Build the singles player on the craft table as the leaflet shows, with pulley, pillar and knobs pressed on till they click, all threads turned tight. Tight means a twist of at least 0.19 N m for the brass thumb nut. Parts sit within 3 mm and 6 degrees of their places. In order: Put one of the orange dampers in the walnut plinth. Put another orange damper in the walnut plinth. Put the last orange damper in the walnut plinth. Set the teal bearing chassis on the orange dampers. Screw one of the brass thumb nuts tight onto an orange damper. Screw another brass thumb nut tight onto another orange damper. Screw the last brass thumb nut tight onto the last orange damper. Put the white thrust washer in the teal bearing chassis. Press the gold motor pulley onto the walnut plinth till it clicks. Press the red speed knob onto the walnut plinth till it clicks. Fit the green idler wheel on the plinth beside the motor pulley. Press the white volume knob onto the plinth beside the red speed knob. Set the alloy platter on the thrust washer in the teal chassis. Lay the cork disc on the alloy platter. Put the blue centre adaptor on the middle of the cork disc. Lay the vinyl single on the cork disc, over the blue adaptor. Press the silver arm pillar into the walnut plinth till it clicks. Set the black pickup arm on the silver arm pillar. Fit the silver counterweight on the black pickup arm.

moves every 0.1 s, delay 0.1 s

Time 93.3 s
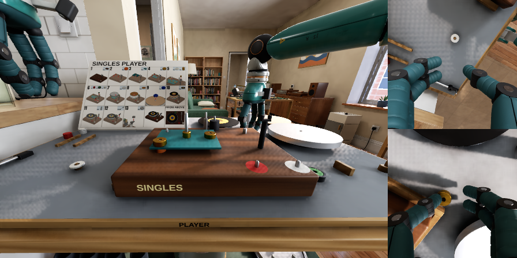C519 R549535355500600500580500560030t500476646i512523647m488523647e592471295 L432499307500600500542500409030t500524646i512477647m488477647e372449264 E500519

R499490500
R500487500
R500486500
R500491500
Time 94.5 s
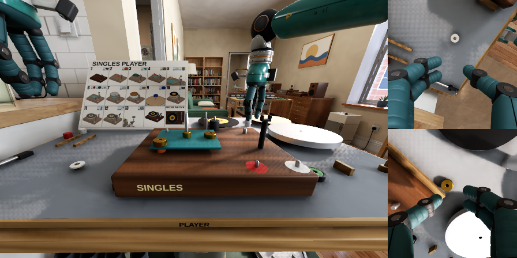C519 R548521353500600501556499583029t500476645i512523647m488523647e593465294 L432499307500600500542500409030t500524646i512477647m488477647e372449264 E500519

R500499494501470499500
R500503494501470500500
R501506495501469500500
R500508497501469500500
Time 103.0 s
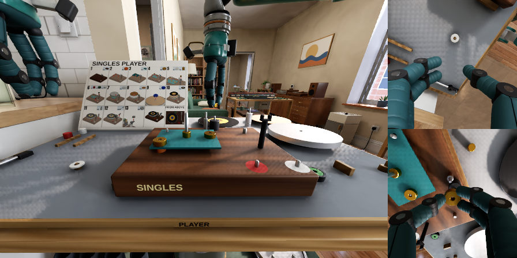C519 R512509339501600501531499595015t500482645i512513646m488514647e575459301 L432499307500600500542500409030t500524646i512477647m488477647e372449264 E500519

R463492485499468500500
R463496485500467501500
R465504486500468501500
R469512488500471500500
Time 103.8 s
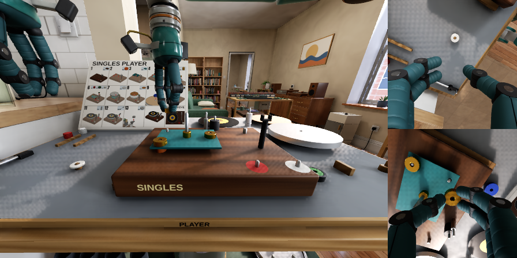C519 R486512329500600500452500588015t500482645i512513646m488514647e555461303 L432499307500600500542500409030t500524646i512477647m488477647e372449264 E500519

R501500500
hold
hold
hold
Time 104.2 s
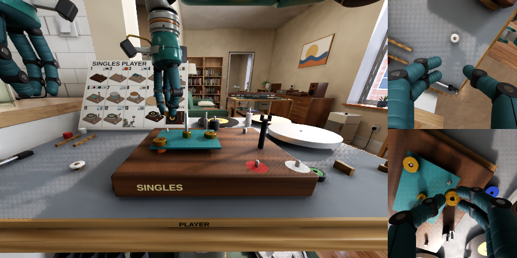C519 R486513329500600500451500587015t500482645i512513646m488514647e555461303 L432499307500600500542500409030t500524646i512477647m488477647e372449264 E500519

R497507495501500501500
R494514491502500501500
R496516493502500500500
R498513497502500500500
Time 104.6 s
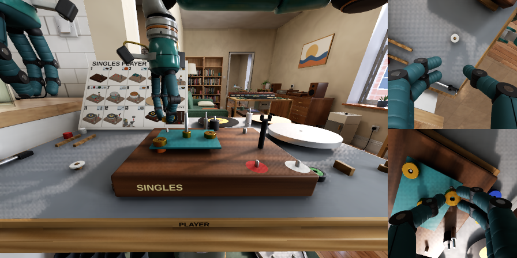C519 R484517327499600502451498587015t500482645i512513646m488514647e555463303 L432499307500600500542500409030t500524646i512477647m488477647e372449264 E500519

R499511499
R500508499
R500505500
hold
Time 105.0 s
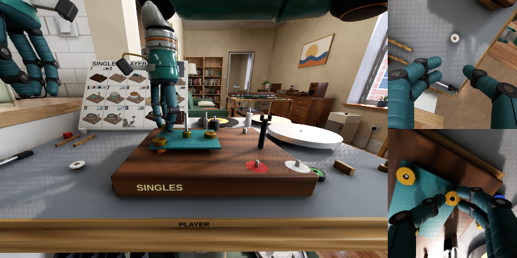C519 R484521326500600504451497587015t500482645i512513646m488514647e555466303 L432499307500600500542500409030t500524646i512477647m488477647e372449264 E500519

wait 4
R499499500
hold
hold
R499499501498502500500
R499499501496508500500
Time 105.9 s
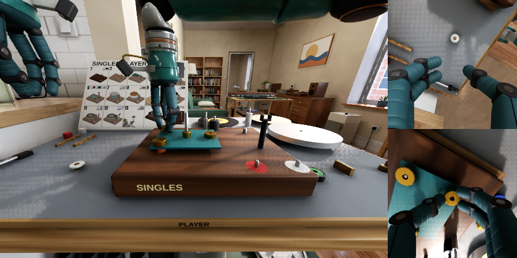C519 R484521326500600503451497587015t500482646i512513646m488514647e555466303 L432499307500600500542500409030t500524646i512477647m488477647e372449264 E500519

R499499501497524500500
R499499500499540500500
R498499500500548500500
R498499500500547500500
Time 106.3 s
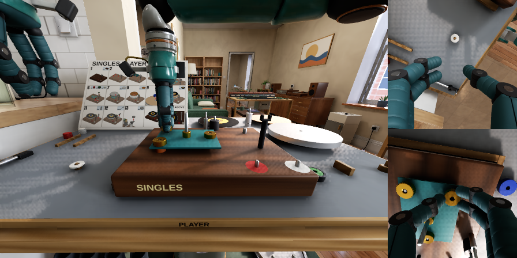C519 R484521326500600500500500600014t500481646i512513646m488514647e554466303 L432499307500600500542500409030t500524646i512477647m488477647e372449264 E500519

R499499500500530500500i500495498
R499499500500512500500
hold
hold
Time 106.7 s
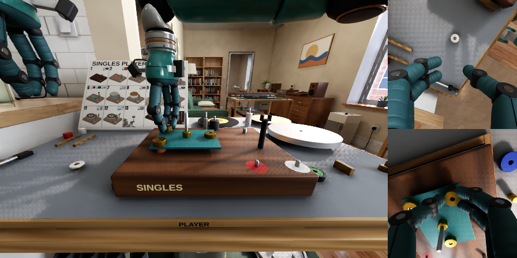C519 R484521326500600500526500596014t500482646i512512646m488514647e554466303 L432499307500600500542500409030t500524646i512477647m488477647e372449264 E500519

R499500500t500506498i500496499m500494498
Rt500502499i500499499m500498499
Rt500499500i500501500m500501500
Rt500498500i500502500m500502500
Rt500497500i500503500m500503500
Rt500496500i500504500m500504500
Rt500497500
Rt500499500
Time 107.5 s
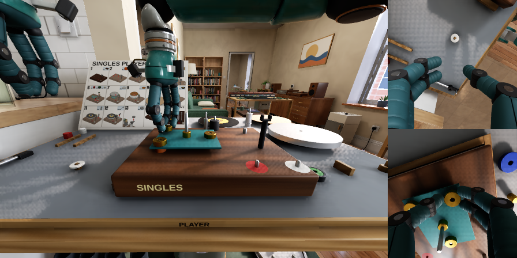C519 R483521326500600500527500596021t500478646i512516646m488518647e554466303 L432499307500600500542500409030t500524646i512477647m488477647e372449264 E500519

Rt500501500i500504500m500502500
R500501500
R501501501
R506501505
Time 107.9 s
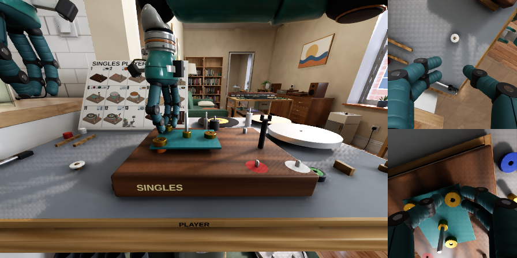C519 R483521326500600500526500596025t500478646i512520646m488521647e554466303 L432499307500600500542500409030t500524646i512477647m488477647e372449264 E500519

R510500509m500500499
R500500510
R487500509t500504499
R479501503t500507498
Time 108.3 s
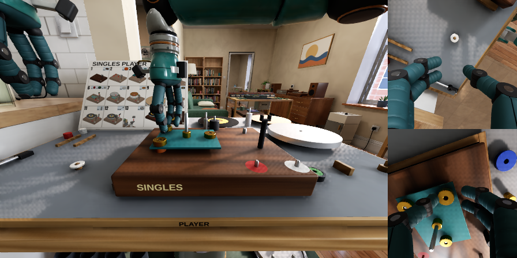C519 R483521330500600500526500596031t500472647i512521646m488521646e552466303 L432499307500600500542500409030t500524646i512477647m488477647e371449264 E500519

R480501495t500509498
R493500486t500504499
R507499481t500501500
R518500485t500499500
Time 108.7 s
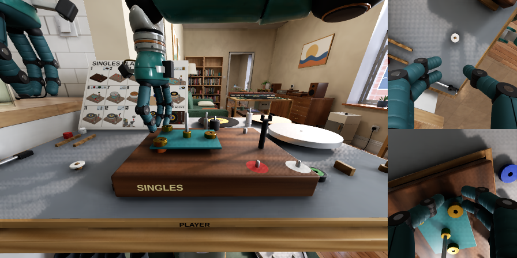C519 R479521326500600501526499596024t500480645i512521646m488522647e548466302 L432499307500600500542500409030t500524646i512477647m488477647e372449264 E500519

R522501490t500498500
R522501499m500491498
R521501506m500494499
R509500513i500494499m500498500
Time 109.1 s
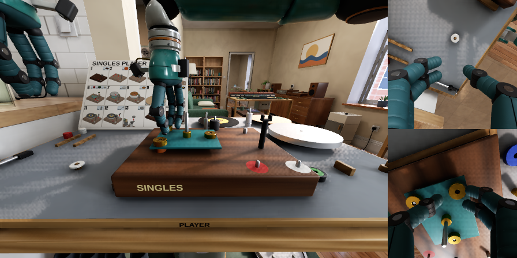C519 R488521324500600501526499596027t500478645i512523647m488521646e559467303 L432499307500600500542500409030t500524646i512477647m488477647e372449264 E500519

R493499517
R481500514i500499500m500501500
R477500509m500501500
R477501503t500507499
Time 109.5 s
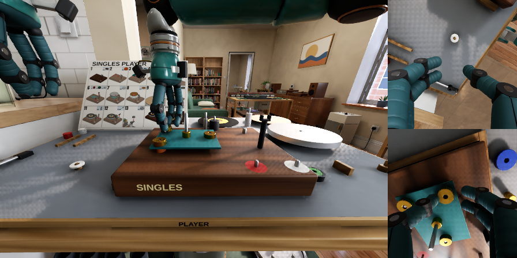C519 R484521329500600499526501597031t500472646i512521646m488520646e554466303 L432499307500600500542500409030t500524646i512477647m488477647e372449264 E500519

R481501495t500508499
R494500486t500503500
R508500481
R517500485t500499500
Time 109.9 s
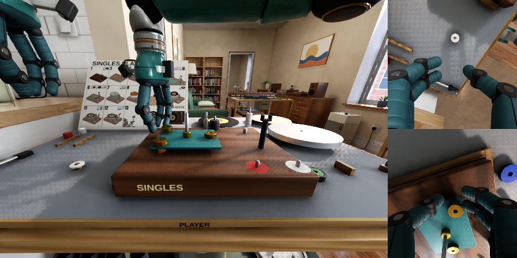C519 R479521326500600501526499596025t500479645i512521646m488522647e548466302 L432499307500600500542500409030t500524646i512477647m488477647e372449264 E500519

R522501491
R523501499m500491498
R522501506m500493499
R508500512i500494499m500498500
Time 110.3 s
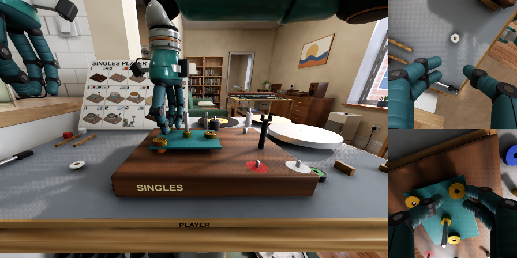C519 R488521325500600501526499596026t500478645i512523647m488521646e559467303 L432499307500600500542500409030t500524646i512477647m488477647e372449264 E500519

R492499517i500497499
R482500514i500499500m500501500
R478500509
R477501503t500506499i500501500m500501500
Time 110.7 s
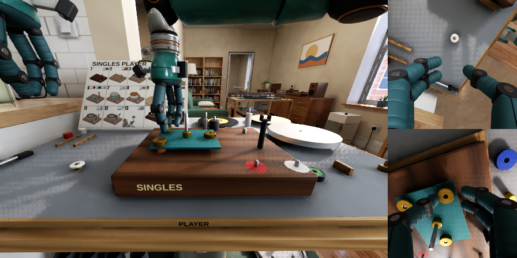C519 R483521329500600500526500597031t500473646i512520646m488520646e552466303 L432499307500600500542500409030t500524646i512477647m488477647e372450264 E500519

R481501496t500507499
R494501486
R508500481t500501500
R517500485t500499500
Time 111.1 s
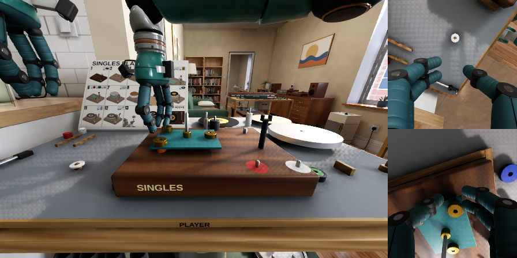C519 R479521326500600501526499596025t500479645i512521646m488522647e548466302 L432499307500600500542500409030t500524646i512477647m488477647e372449264 E500519

R522501491m500495499
R523500499m500491498
R522500506
R508500512i500494499m500498500
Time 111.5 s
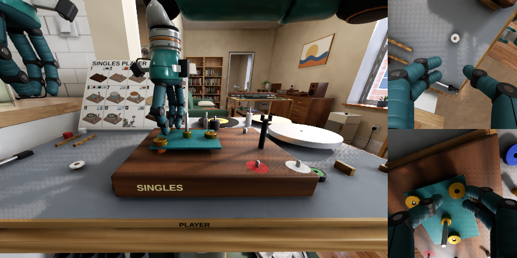C519 R488521324500600501526499596028t500478646i512525647m488521646e558466303 L432499307500600500542500409030t500524646i512477647m488477647e372449264 E500519

R492500517i500497500m500500501
R481500514i500499500
R478500509m500501500
R478501503t500506499
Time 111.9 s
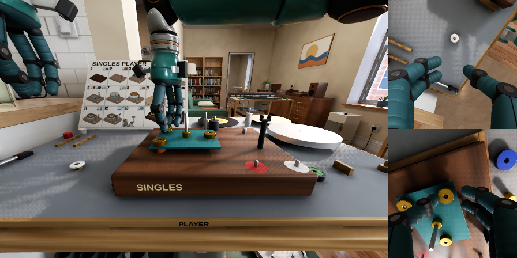C519 R484521329500600499526501597031t500472647i512521647m488521647e554466303 L432499307500600500542500409030t500524646i512477647m488477647e372449264 E500519

R481501496t500507499
R493500486
R507500481t500501500
R518500485t500499500
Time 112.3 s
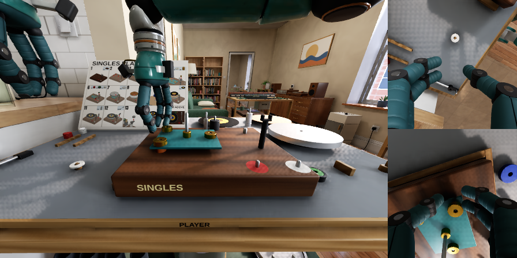C519 R479521326500600501526499596025t500479646i512521647m488522647e548466302 L432499307500600500542500409030t500524646i512477647m488477647e372449264 E500519

R522501491m500495499
R523501499m500491498
R522501506
R508501512i500494499m500498500
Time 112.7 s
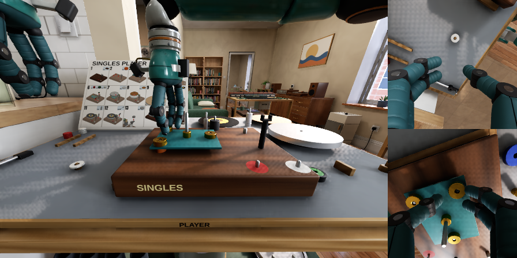C519 R487521324500600501526499596028t500478646i512524647m488521646e557466303 L432499307500600500542500409030t500524646i512477647m488477647e372449264 E500519

R493500517i500497500m500500501
R482500514i500499500
R478500509m500501500
R477501503t500506499
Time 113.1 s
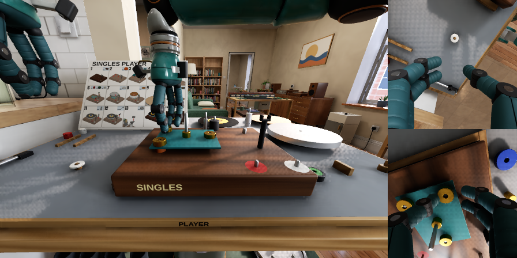C519 R484521329500600499526501597031t500472647i512520647m488521647e554466303 L432499307500600500542500409030t500524646i512477647m488477647e372449264 E500519

R480501496t500507499
R493500486t500504499
R508499481t500501500
R518500485
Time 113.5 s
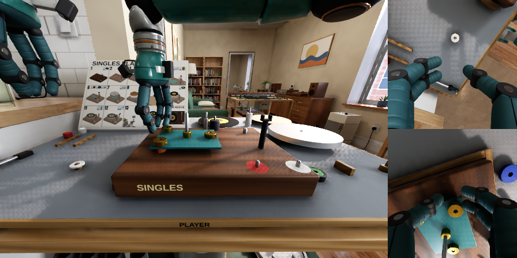C519 R479521326500600501526499596025t500479646i512520647m488522647e548466302 L432499307500600500542500409030t500524646i512477647m488477647e372449264 E500519

R522501491t500499500m500495499
R523501499m500491498
R521501505
R502501507i500495499m500498500
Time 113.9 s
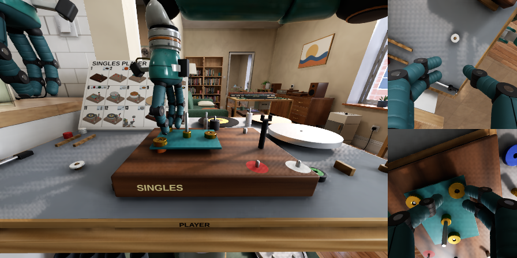C519 R487521324500600501526499596027t500478646i512524647m488521646e557466303 L432499307500600500542500409030t500524646i512477647m488477647e372449264 E500519

R483500507m500501500
R483500503i500499500
R493500501m500501500
hold
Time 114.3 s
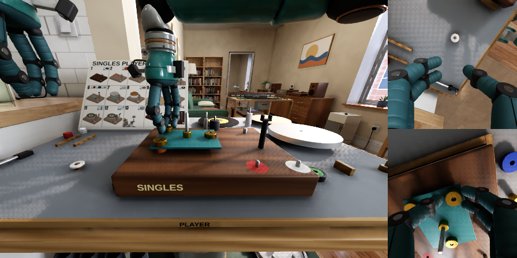C519 R484521326500600500526500596025t500478646i512521647m488521646e554466303 L432499307500600500542500409030t500524646i512477647m488477647e372449264 E500519

hold
hold
hold
R507500506
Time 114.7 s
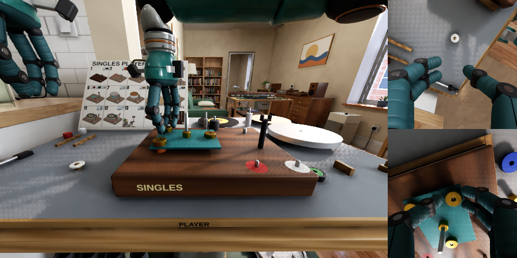C519 R483521326500600500526500596025t500478646i512521647m488521646e554466303 L432499307500600500542500409030t500524646i512477647m488477647e372449264 E500519

R511500511
R500500511
R486501508t500504499
R478501503t500507499
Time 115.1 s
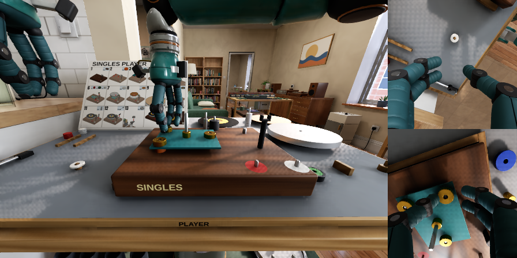C519 R483521330500600500526500596031t500473646i512521647m488521646e552466303 L432499307500600500542500409030t500524646i512477647m488477647e372449264 E500519

R480501495t500508498
R493501486t500503499
R508500481t500500499
R518500485t500499501
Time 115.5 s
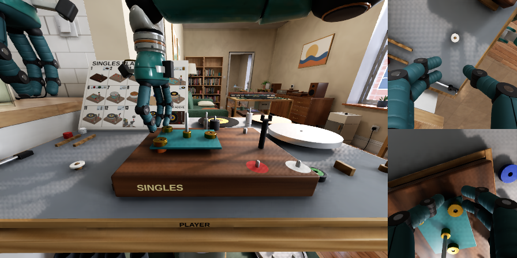C519 R479521326500600501526499596024t500479645i512521647m488522646e548466302 L432499307500600500542500409030t500524646i512477647m488477647e372449264 E500519

R522501490t500499501
R522502499m500492499
R521502506i500497499
R509502512i500495499m500498500
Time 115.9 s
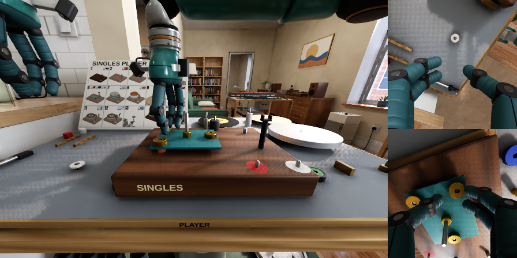C519 R488521324500600501526499596026t500478646i512523647m488521647e559466303 L432499307500600500542500409030t500524646i512477647m488477647e372449264 E500519

R493500517
R482500514i500499500m500501500
R478500509
R477501503t500506498i500501500
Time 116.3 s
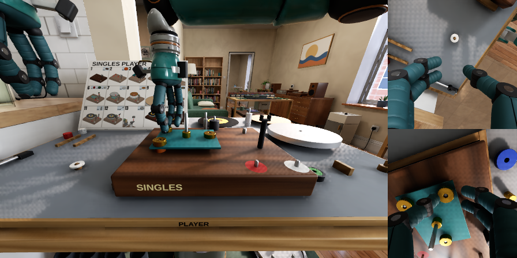C519 R484521329500600499526501597031t500472647i512520647m488520647e554466303 L432499307500600500542500409030t500524646i512477647m488477647e372449264 E500519

R480501496t500507498
R493500486t500503499
R508499481t500501500
R518500485t500499500
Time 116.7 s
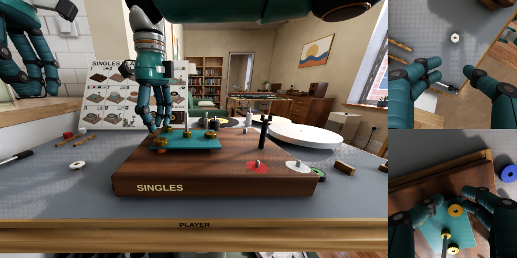C519 R480521325500600501526499596027t500479645i512521647m488525647e550466303 L432499307500600500542500409030t500524646i512477647m488477647e372449264 E500519

R522501491m500496499
R523502499m500492499
R521502507
R508502513i500496500m500498500
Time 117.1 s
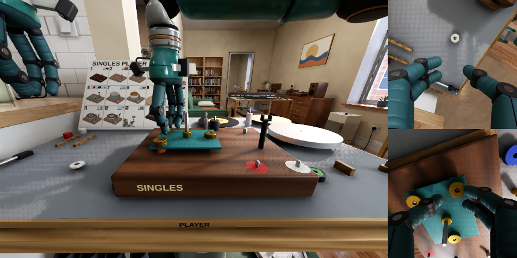C519 R487521324500600501526499596027t500478645i512524647m488521647e558466303 L432499307500600500542500409030t500524646i512477647m488477647e372449264 E500519

R493500517m500501500
R482500513i500499500m500501500
R478500508t500501500
R477501503
